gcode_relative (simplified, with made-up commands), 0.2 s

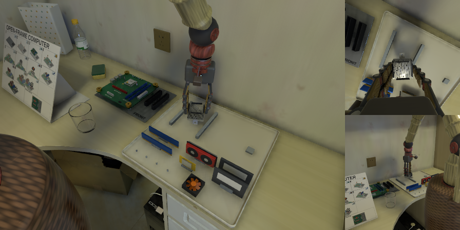R 583 -321 874, -1 0 -100, 14 -99 0, 59. Base. Camera -2 -407 1379, 70 21 -68, 29 -96 0

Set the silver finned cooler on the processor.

G91 G1 X22.6 Y46.7 Z3.4 A0.0 B-0.1 C9.3 S53.5
